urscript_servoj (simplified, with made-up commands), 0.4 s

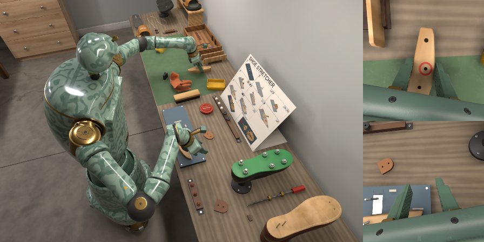R joints 83 49 -74 125 79 -88 -104, 534 -144 120, 52 24 -82, 42 -91 0, 42. L joints 57 69 -46 75 95 -73 -159, 578 554 29, 41 1 -91, 1 -100 0, 36. Torso joints 229. Base. Camera 474 -766 1015, -3 66 -75, 100 -1 -4
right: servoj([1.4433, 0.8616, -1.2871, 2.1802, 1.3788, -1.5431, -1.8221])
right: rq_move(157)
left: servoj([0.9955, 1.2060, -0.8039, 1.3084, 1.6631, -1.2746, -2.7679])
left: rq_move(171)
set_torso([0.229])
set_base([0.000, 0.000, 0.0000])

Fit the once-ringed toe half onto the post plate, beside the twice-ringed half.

right: servoj([1.4506, 0.8821, -1.2868, 2.1738, 1.4039, -1.5558, -1.8077])
left: servoj([1.0135, 1.2187, -0.7994, 1.3306, 1.6772, -1.3090, -2.7446])
left: rq_move(254)
set_base([0.000, 0.000, -0.0003])
